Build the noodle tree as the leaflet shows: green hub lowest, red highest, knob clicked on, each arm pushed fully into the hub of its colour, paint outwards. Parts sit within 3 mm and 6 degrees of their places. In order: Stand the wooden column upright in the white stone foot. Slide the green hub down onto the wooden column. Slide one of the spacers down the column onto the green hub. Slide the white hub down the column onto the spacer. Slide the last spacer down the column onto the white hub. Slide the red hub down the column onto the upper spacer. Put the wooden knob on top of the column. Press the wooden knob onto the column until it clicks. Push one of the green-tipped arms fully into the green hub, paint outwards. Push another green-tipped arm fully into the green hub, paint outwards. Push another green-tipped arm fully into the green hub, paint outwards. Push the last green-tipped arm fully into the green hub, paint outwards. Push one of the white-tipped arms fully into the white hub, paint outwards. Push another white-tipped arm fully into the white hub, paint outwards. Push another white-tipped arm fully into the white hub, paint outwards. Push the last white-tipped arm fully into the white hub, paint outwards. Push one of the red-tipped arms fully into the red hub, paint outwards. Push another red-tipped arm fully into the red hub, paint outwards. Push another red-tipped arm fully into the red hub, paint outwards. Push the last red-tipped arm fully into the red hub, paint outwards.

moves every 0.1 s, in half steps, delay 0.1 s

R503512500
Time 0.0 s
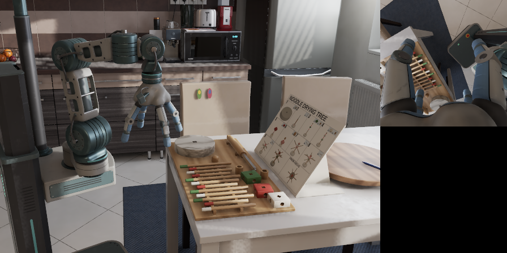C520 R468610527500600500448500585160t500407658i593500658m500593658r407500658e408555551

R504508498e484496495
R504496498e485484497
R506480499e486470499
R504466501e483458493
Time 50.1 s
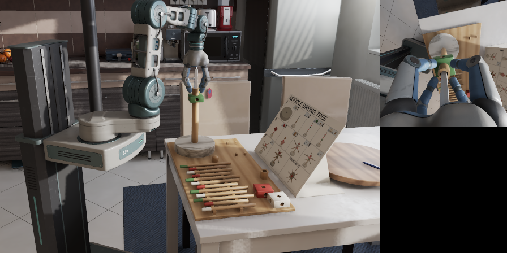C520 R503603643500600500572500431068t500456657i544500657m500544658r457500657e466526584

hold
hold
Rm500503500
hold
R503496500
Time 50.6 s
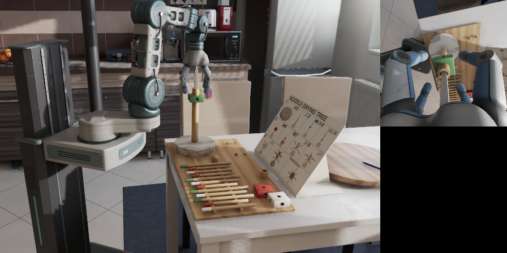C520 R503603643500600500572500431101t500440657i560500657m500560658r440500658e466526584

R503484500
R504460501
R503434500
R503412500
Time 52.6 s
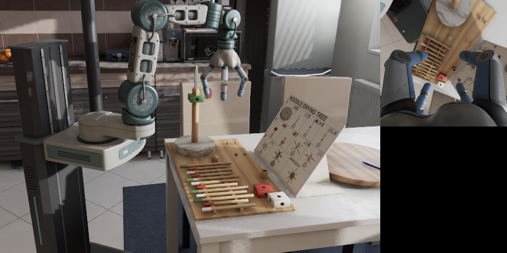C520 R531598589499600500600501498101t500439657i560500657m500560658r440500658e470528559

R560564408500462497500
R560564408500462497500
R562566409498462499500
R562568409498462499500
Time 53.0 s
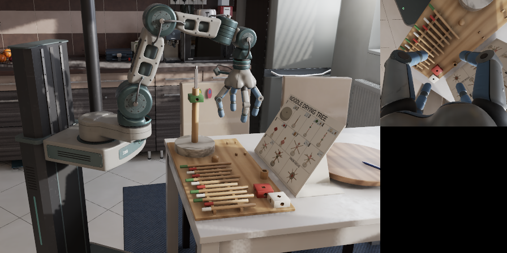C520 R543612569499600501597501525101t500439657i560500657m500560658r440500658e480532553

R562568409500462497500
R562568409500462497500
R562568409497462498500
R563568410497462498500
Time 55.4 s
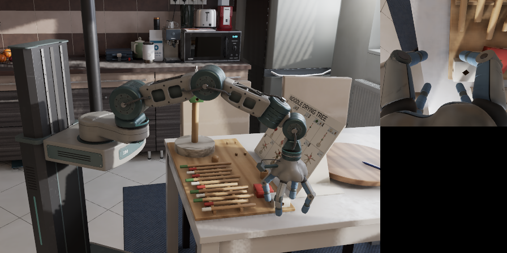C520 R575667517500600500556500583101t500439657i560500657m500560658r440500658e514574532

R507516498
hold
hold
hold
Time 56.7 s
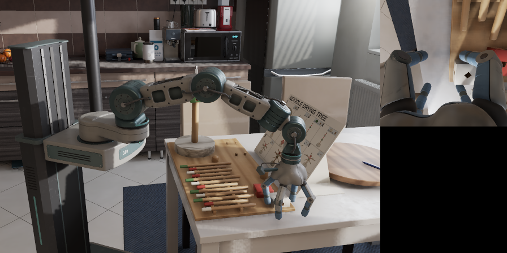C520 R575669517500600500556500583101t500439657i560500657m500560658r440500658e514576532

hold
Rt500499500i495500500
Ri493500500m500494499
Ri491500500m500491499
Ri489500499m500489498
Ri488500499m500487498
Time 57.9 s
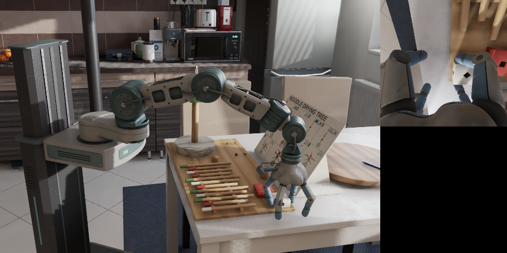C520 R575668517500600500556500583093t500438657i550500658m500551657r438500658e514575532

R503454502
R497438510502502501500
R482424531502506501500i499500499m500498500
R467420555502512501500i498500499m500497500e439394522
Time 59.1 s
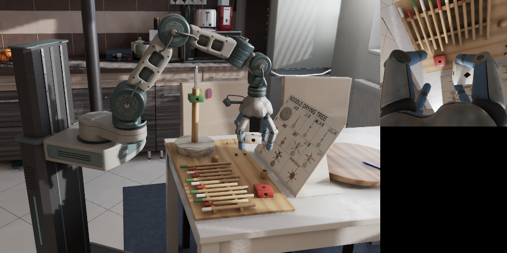C520 R548622556501600499577500564094t500438657i550500657m500552658r438500658e484534549

R442428589500518503500
R442428589502518501500
R443428592502518501500
R443428592502518504500
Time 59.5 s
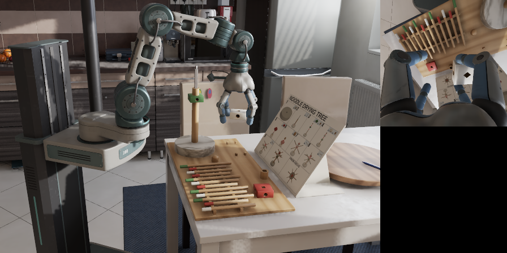C520 R536606575502600500584499554094t500438657i550500657m500552658r438500658e471528554

R443430592502518504500
R444430590500518503500
R442428589500518503500
R443428592502518501500
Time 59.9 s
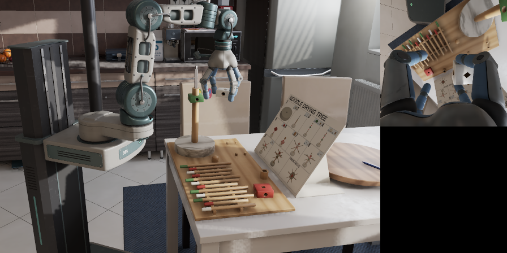C520 R523591594501600499591500542094t500438657i550500657m500552658r438500658e463526558

R443428592502518501500i499500500m500497499
R442430594500518503500i498500500m500495498
R440434595500518503500i497500500m500493498e494500528
R439438594500516503500i494500500m500491498
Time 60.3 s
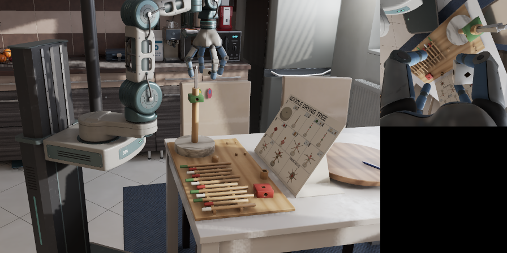C520 R510575613501600499596499529094t500438657i552500658m500551657r438500658e461526564

R439448587502514501500i492500500m500490498
R445464581502512501500i489500499m500489499
R458490561500510503500
R473512540
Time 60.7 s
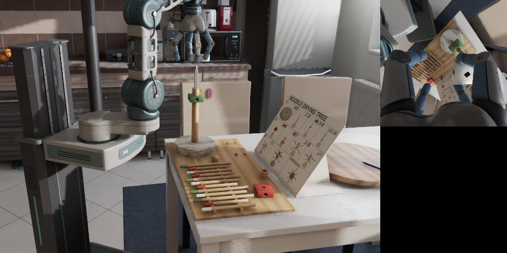C520 R498567629501600499598499520092t500438657i552500658m500550657r438500658e462526572

R489524519502502501500
R500526507
R503518500
R503508500
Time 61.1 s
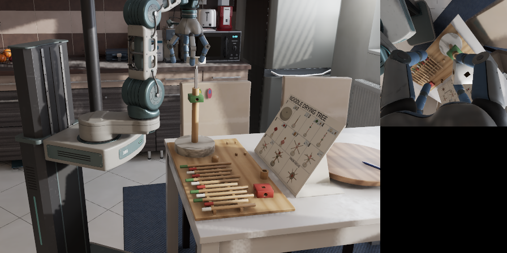C520 R496572632501600500598499519092t500438657i552500658m500550657r438500658e461526572

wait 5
R504502501
hold
hold
hold
R504504501502498501500
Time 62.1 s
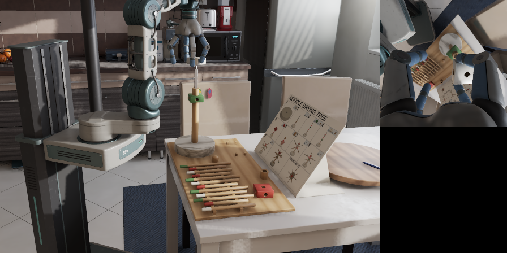C520 R496572632501600500598499519092t500438657i552500658m500550657r438500658e461526572

R507506500502494501500
R507510500
R507514500500498500500
R506514499
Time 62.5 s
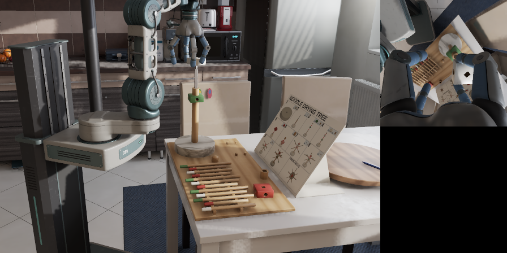C520 R497573632500600500598500522092t500438657i552500658m500550657r438500658e461526572

R504512498
R503512500
R504514501
R504514501
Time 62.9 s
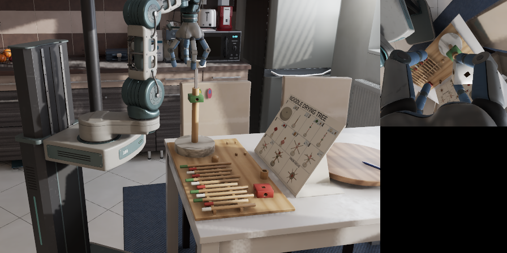C520 R497575632501600500598499522092t500438657i552500658m500550657r438500658e461526571

R503512500
R503512500
R503512500
R503508500
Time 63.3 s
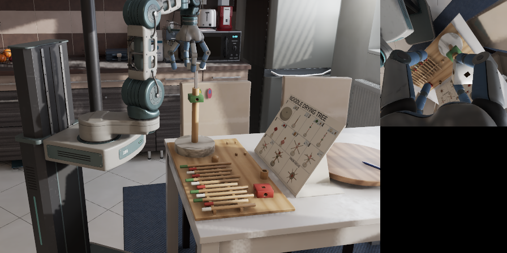C520 R497578632501600500598499522092t500438657i552500658m500550657r438500658e461526571

hold
hold
R504500501
hold
R503506500
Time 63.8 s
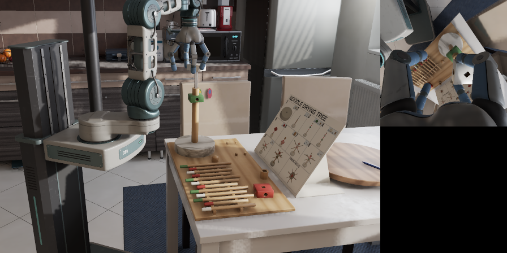C520 R497579632501600500598499522092t500438657i552500658m500550657r438500658e461526571

R503520500
R503540500
R504558498500500503500
R504564498
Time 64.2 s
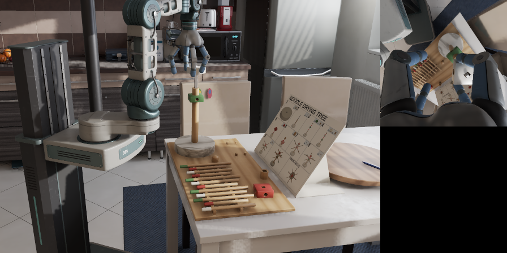C520 R497585632501600500598499522092t500438657i552500658m500550658r438500658e461526570

R503560500
R502548501
R502532501
R503518500
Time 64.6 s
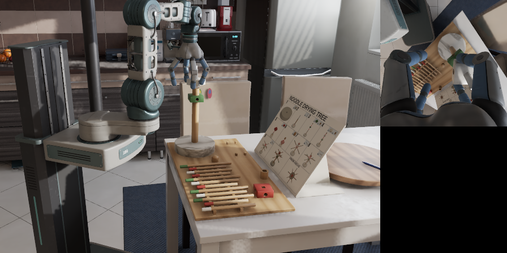C520 R497596632500600500598500522092t500438657i552500658m500550658r438500658e462526570

R503508500
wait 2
Ri499500500m500499500
Ri501500500m500499500
R502500497i501500500m500501500
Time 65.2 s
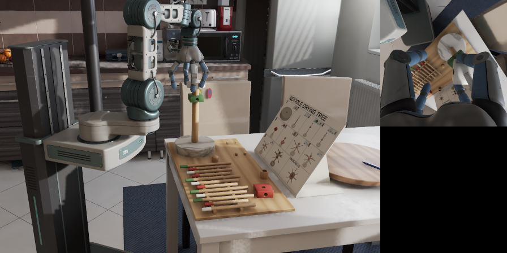C520 R497597632500600500598500522093t500438657i553500658m500551658r438500658e462526570

R497496490t500502500r503500500
R491490481
R484480471
R484478468r501500500
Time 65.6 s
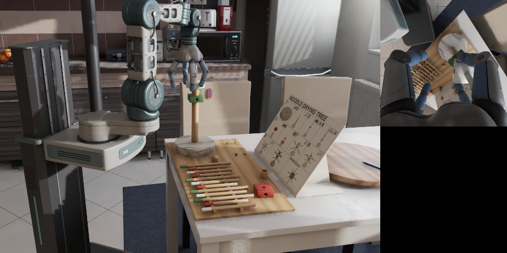C520 R495595629500600500598500522093t500440657i554500658m500552658r440500658e459525566

R487484473
R493494485i506500500m500508500
R499500494i506500499
hold
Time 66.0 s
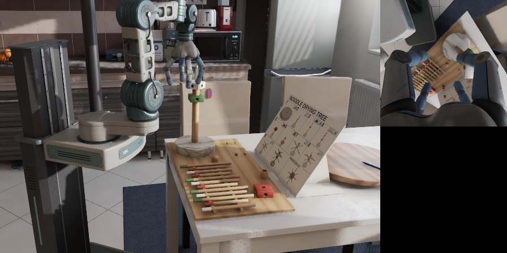C520 R492592624500600500598499522096t500440657i556500658m500555658r440500658e457526562

R504502501t500501500
hold
hold
R509506487t500504500i496500500m500497500r504500500
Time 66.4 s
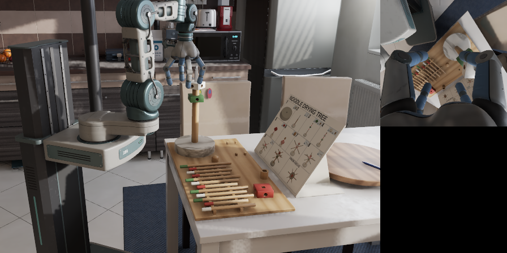C520 R492592624500600500598500522099t500440657i560500657m500559658r440500658e457526562

R518512471t500512500i488500500m500488500r512500500
R539522447t500512500i488500500r512500500
R556532430t500512500i488500500m500488500r512500500
R576550427500504500500t500512500i488500500m500488500r512500500
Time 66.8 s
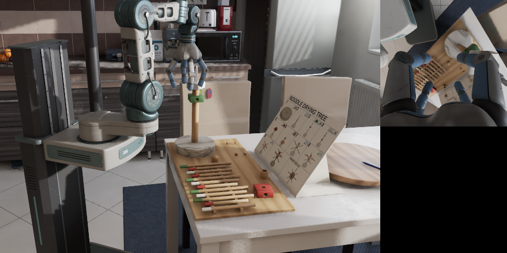C520 R497595617500600500598500522079t500452657i550500658m500549658r450500658e456526558

R590562435500510500500t500512500i488500500m500487500r512500500
R600572444498514499500t500512500i488500500m500487500r512500500
R604576452498514499500t500502499i496500499m500495499r504500499
R603578454500514497500t500511496i483500494m500483494r517500494
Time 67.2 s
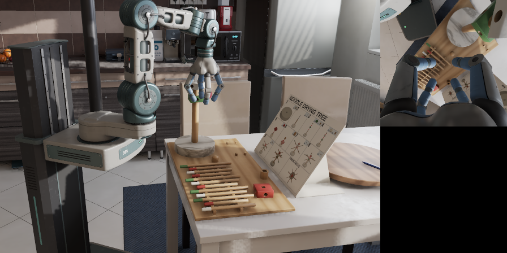C520 R516607603499600500599501515050t500466657i536500658m500535658r464500658e465526562

R604576452500514497500t500503499i495500498m500495498r505500498
R604576450500514497500t500512497i482500494m500482494r518500494
R603576451500514497500t500498503i503500503m500504503r497500503
R603578451500514497500t500504499i494500498m500493498r507500498
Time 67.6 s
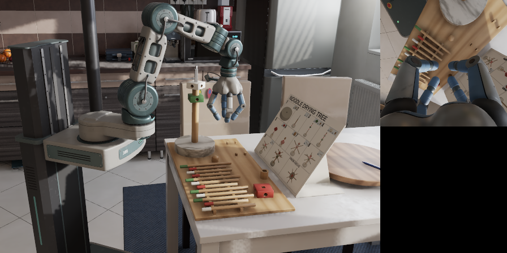C520 R537623592499600500600501505029t500474655i524500653m500523654r477500653e483532566

R603578451500514497500t500495503i508500504m500509504r492500504
R604578452500514497500t500497501
R602578456500514497500
R587578462501512498500m500503501e555552493
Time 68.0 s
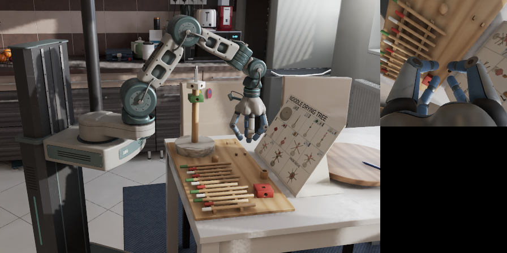C520 R558639582499600500600501495039t500470657i529500657m500529657r471500657e502544566

R567578472501508498500e539546494
R541564485500506497500e517524500
R520544497
R508522503
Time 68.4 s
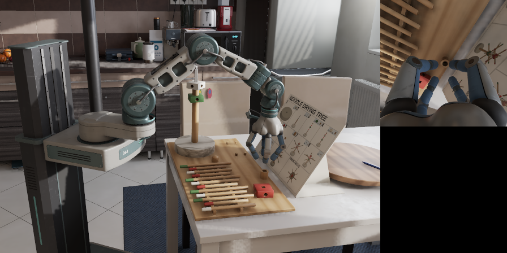C520 R569653576499600500599501489041t500470657i530500657m500530657r470500657e511555565

R505510504
hold
hold
hold
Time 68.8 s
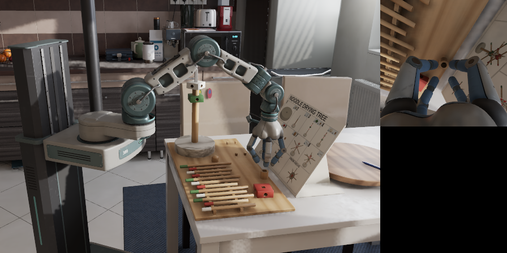C520 R569655576500600500599500489041t500470657i530500657m500530657r470500657e511555565

hold
R506514499
R506524499
R504538501
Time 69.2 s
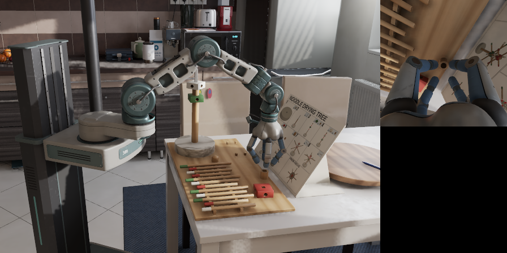C520 R569657576500600500599500489041t500470657i530500657m500530657r470500657e512556565

R504546501
R504544501
R506534499
R504526501
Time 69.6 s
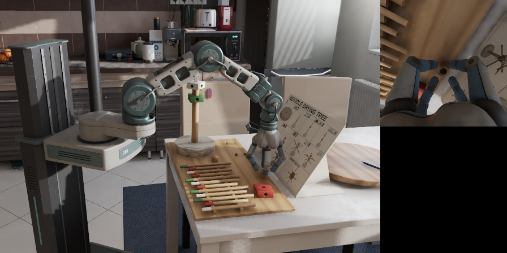C520 R569665576500600500599500489041t500470657i530500657m500530657r470500657e514560566

R504522501
R504516501
hold
hold
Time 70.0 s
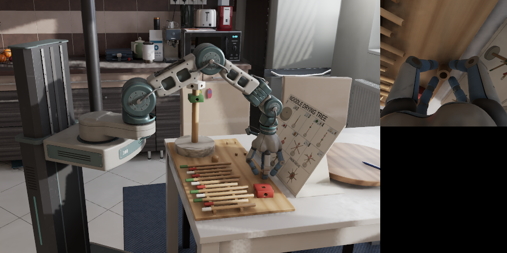C520 R569668577500600500599500489041t500470657i530500657m500530657r470500657e515562566

Rt500505500i495500500m500495500r505500500
hold
Rt500505500i495500500m500495500r505500500
Rt500505500i495500500m500495500r505500500
Rt500505500i495500500m500495500r505500500
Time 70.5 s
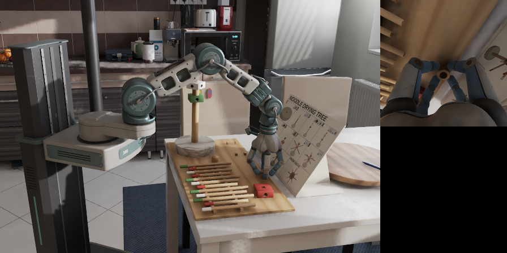C520 R569668577500600500599500489030t500476657i525500657m500525657r475500657e515562566

Rt500505500i495500500m500495500r505500500
Rt500499500i495500500m500499500r501500500
Rt500505497i493500496m500492496r508500496
Rt500510495i485500492m500484492r516500492
Rt500515493i479500488m500478488r522500488
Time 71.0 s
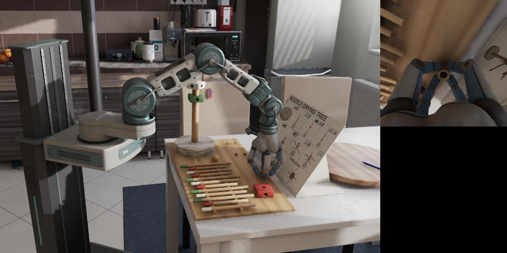C520 R569668577500600500599500489025t500478657i522500658m500522658r478500657e515562566

Rm500479489r521500489
Rt500513494i481500490
R506502499
R506490499
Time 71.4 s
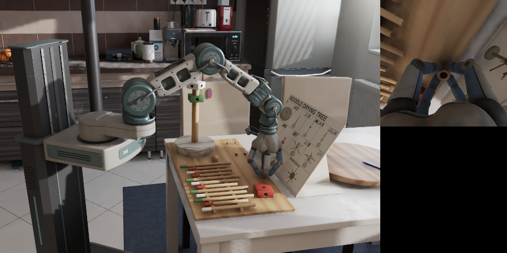C520 R569668576500600500599500489023t500479657i521500657m500522657r478500657e515562566

R504476501
R500454503
R497436508
R481420523
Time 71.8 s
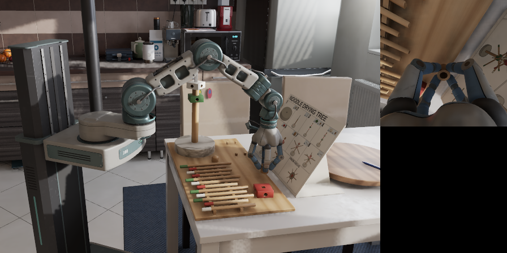C520 R568658577500600500599500489023t500479657i521500657m500522657r478500657e512556566

R463412540
R451410553
R444414560
R441414564
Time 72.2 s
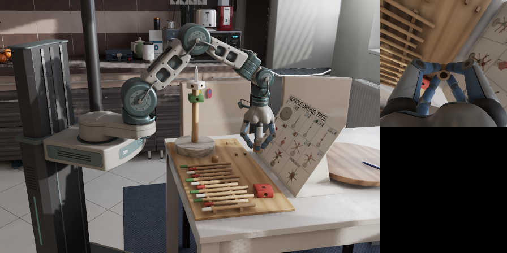C520 R558639587501600500599499489023t500479657i521500657m500522657r478500657e499542569

R441414564
R440414562
R440414562
R441414564
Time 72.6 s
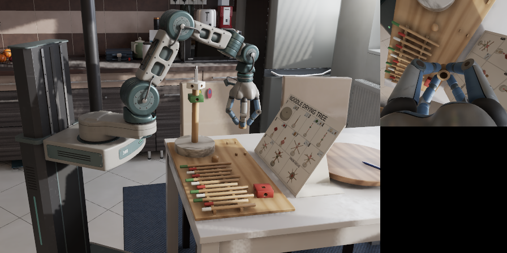C520 R545620600501600500599499489023t500479657i521500657m500522657r478500657e486533571

R441414564
R440414565
R440414565
R440414565
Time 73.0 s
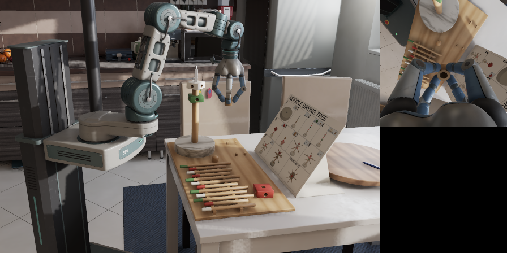C520 R532601614501600500599499489023t500479657i521500657m500522657r478500657e475528574

R440416565500498503500
R440416565
R440414565e473496520
R439416567
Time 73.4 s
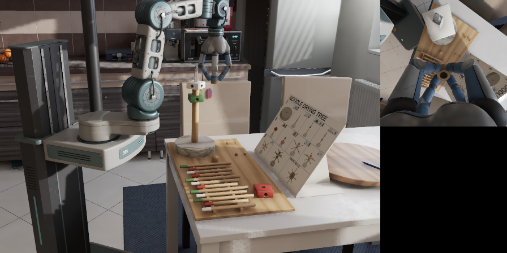C520 R518582627501600500599499490023t500479657i521500657m500522657r478500657e469527577

R440420565
R447434563
R458454551
R470482538
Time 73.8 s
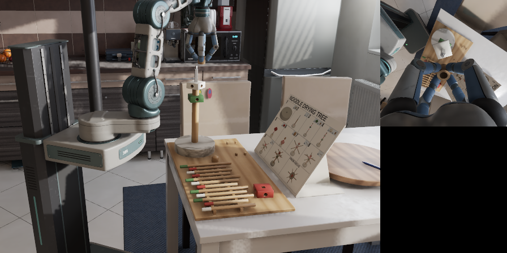C520 R506568640501600500599499490023t500479657i521500657m500522657r478500657e468527584

R482508524
R492524511
R499526504
R502518501
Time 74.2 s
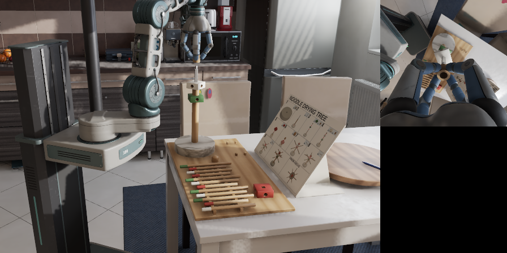C520 R503570643500600500599500489023t500479657i521500657m500522657r478500657e467527585

R503508500
hold
hold
hold
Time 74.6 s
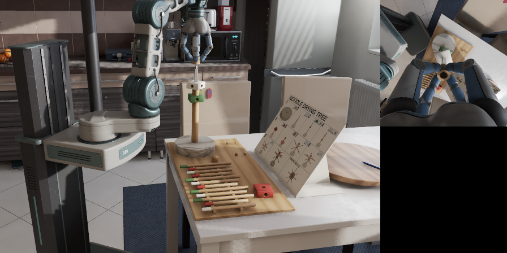C520 R503571643500600500599500490023t500479657i521500657m500522657r478500657e467527585

hold
R504506501
R506510499
R506514499
R503514500
